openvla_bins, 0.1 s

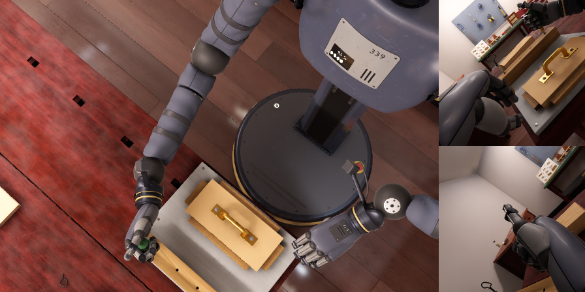R -118 244 1029, 63 68 -38, -77 57 -28, 0, tips 66 95 79, 21 39 74, 5 33 62, -12 32 55, -27 33 52. L 189 218 1105, -33 43 84, 80 -34 49, 20, tips 15 -29 125, 21 -64 125, 4 -64 125, -12 -65 122, -28 -67 110. Base. Camera 1197, 1 -27 -96

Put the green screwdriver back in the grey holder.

128 128 128 128 128 128 0 128 128 128 128 128 125 128 129 125 128 128 125 127 129 125 128 128 128 128 128 128 54 128 128 128 128 128 128 128 128 128 128 128 128 128 128 128 128 128 128
